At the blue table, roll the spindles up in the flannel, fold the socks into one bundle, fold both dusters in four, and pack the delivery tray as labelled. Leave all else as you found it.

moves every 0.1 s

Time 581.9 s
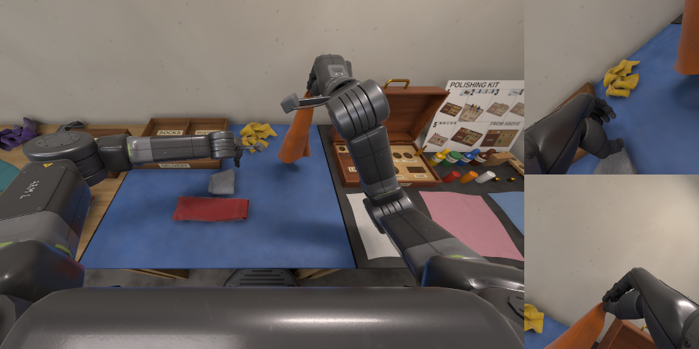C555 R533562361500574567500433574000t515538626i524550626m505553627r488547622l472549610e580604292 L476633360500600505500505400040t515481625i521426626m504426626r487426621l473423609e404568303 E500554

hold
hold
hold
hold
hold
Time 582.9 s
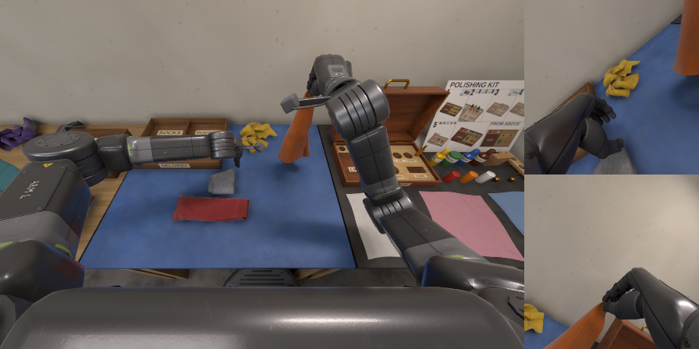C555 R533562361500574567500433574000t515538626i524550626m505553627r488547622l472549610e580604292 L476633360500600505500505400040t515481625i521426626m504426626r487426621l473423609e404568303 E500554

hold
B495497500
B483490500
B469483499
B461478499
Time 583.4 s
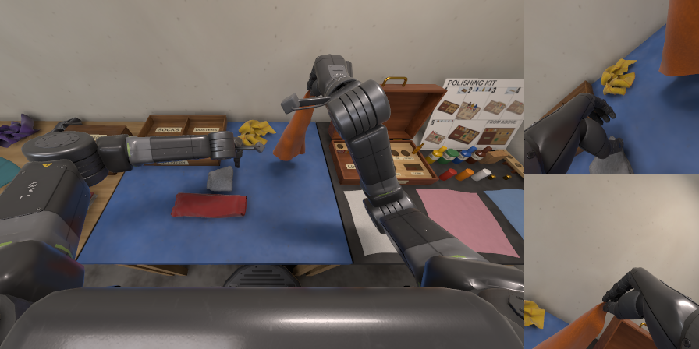C555 R534562359500575567500433575000t515538626i524550626m505553627r488547622l472549610e581603289 L477634358500600504501504400040t515481625i521426626m504426626r487426621l473423609e406568300 E500554

B461478499
B467482499
B481490499
hold
hold
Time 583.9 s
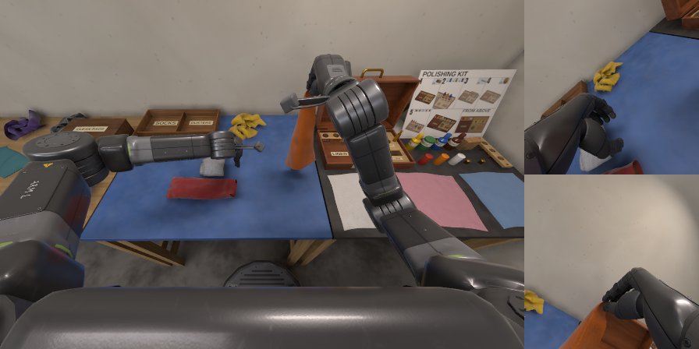C555 R532561362500574568500432574000t515538626i524550626m505553627r488547622l472549610e578604295 L475632361500600505500505400040t515481625i521426626m504426626r487426621l473423609e403569306 E500554

hold
hold
hold
hold
hold
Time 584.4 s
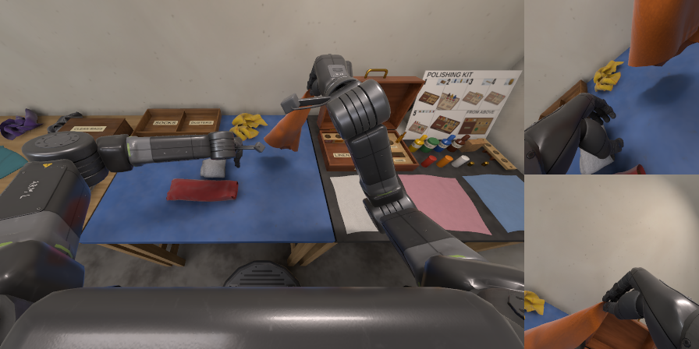C555 R533562360500574567500433574000t515538626i524550626m505553627r488547622l472549610e580604293 L476633360500600505500505400040t515481625i521426626m504426626r487426621l473423609e404568303 E500554

hold
hold
hold
hold
hold
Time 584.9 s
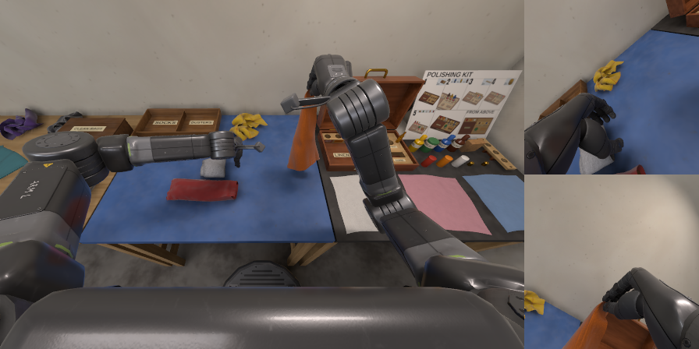C555 R533562361500574567500433574000t515538626i524550626m505553627r488547622l472549610e580603292 L476633360500600505500505400040t515481625i521426626m504426626r487426621l473423609e404568303 E500554

hold
hold
hold
hold
hold
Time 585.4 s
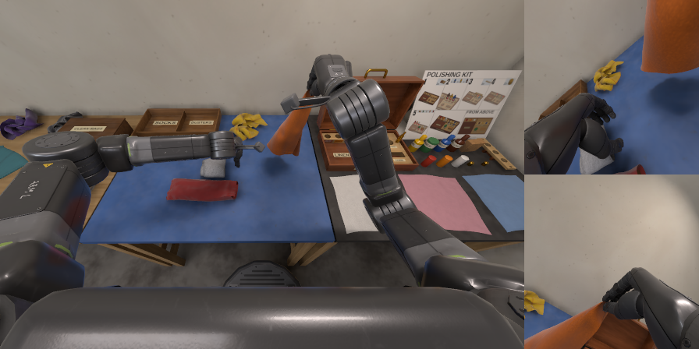C555 R533562361500574567500433574000t515538626i524550626m505553627r488547622l472549610e580604292 L476633360500600505500505400040t515481625i521426626m504426626r487426621l473423609e404568303 E500554

hold
hold
hold
hold
hold
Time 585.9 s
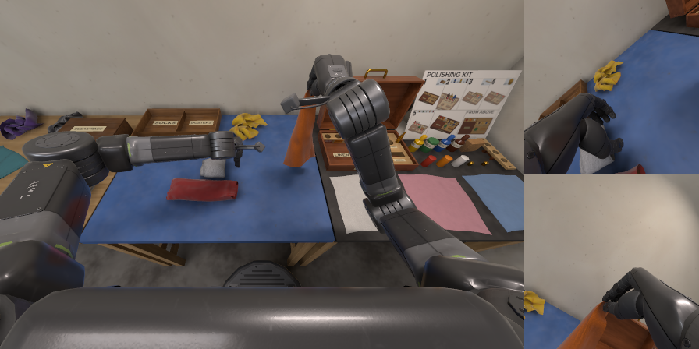C555 R533562361500574567500433574000t515538626i524550626m505553627r488547622l472549610e580604292 L476633360500600505500505400040t515481625i521426626m504426626r487426621l473423609e404568303 E500554

hold
hold
hold
hold
hold
